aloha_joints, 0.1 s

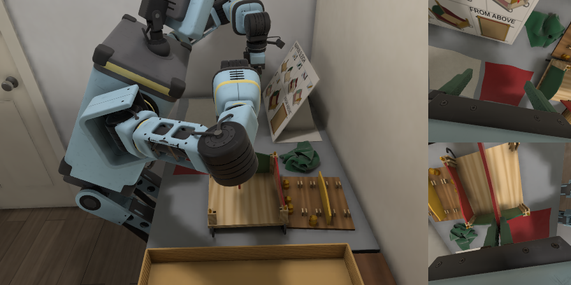R joints 135 45 -85 134 -72 94 1, 355 -161 969, -1 -1 -100, -100 1 1, 5. L joints 145 35 -95 112 112 -91 76, 442 130 1008, -1 1 -100, -1 -100 -1, 110. Torso joints 354. Base. Camera 329 -961 1527, -4 81 -58, 100 0 -7
[2.534, 0.615, -1.661, 1.955, 1.956, -1.595, 1.318, 1.00, 2.348, 0.784, -1.477, 2.337, -1.264, 1.646, 0.014, 0.05, 0.354, 0.000, 0.000, 0.000]

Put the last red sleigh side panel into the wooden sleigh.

[2.536, 0.616, -1.661, 1.959, 1.957, -1.595, 1.321, 1.00, 2.350, 0.783, -1.475, 2.340, -1.262, 1.647, 0.018, 0.00, 0.354, -0.037, 0.000, 0.000]
